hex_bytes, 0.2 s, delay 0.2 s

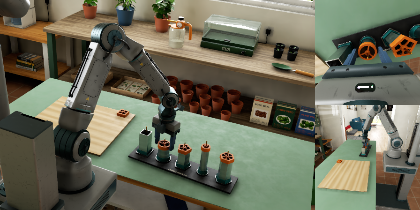R 88 959 1375, 0 100 0, 80 0 -60, 64. Base. Camera 1047, 3 49 87, 100 -6 0

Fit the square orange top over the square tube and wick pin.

8077F57038008008006B9800800800
